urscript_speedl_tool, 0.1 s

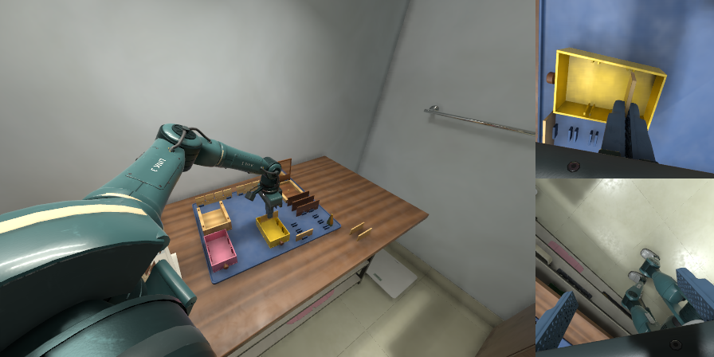R 432 203 -7, 0 100 -1, 0 -1 -100, 110. L 7 538 547, 0 100 0, -44 0 90, 3. Base. Head 40 34. Camera 623, 0 56 83, 100 0 0

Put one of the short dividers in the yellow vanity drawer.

speedl(in_tool([0.000, 0.000, 0.000, 0.00, 0.00, 0.00]), a=5) # right
rq_move(0) # right
speedl(in_tool([0.000, 0.001, 0.016, 0.00, 0.00, 0.00]), a=5) # left
rq_move(255) # left
set_base([0.000, 0.000, 0.00])
set_head([0.00, 0.00])
